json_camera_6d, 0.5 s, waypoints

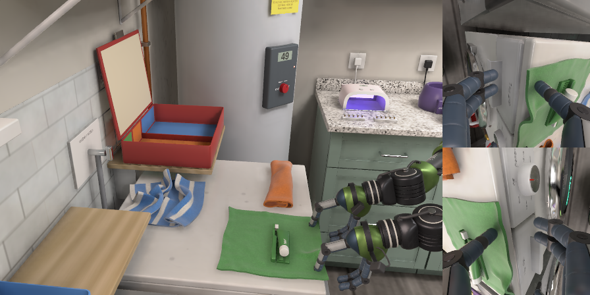R 275 218 1029, -55 72 42, 82 55 14, 51, tips 0 -36 145, 12 33 146, -12 33 146. L 252 287 879, -55 72 41, -82 -55 -14, 51, tips 0 35 145, 12 -34 147, -12 -33 146. Base. Camera 628, 1 -91 -42
{"right": {"position": [0.275, 0.218, 1.029], "rotation": [0.130, -0.418, 0.899, 0.824, 0.550, 0.137], "gripper": 0.051, "thumb": [0.000, -0.036, 0.145], "index": [0.012, 0.033, 0.146], "middle": [-0.012, 0.033, 0.146]}, "left": {"position": [0.252, 0.287, 0.879], "rotation": [-0.130, 0.415, -0.901, -0.823, -0.552, -0.135], "gripper": 0.051, "thumb": [0.000, 0.035, 0.145], "index": [0.012, -0.034, 0.147], "middle": [-0.012, -0.033, 0.146]}, "base": [0.000, 0.000, 0.000]}

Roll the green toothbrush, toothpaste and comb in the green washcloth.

{"right": {"position": [0.270, 0.214, 1.028], "rotation": [0.130, -0.415, 0.900, 0.807, 0.572, 0.147], "gripper": 0.034, "thumb": [0.000, -0.026, 0.145], "index": [0.012, 0.024, 0.146], "middle": [-0.012, 0.025, 0.146]}, "left": {"position": [0.247, 0.283, 0.878], "rotation": [-0.130, 0.415, -0.900, -0.804, -0.576, -0.149], "gripper": 0.031, "thumb": [0.000, 0.024, 0.144], "index": [0.012, -0.024, 0.146], "middle": [-0.012, -0.024, 0.146]}, "base": [0.000, 0.000, 0.000]}
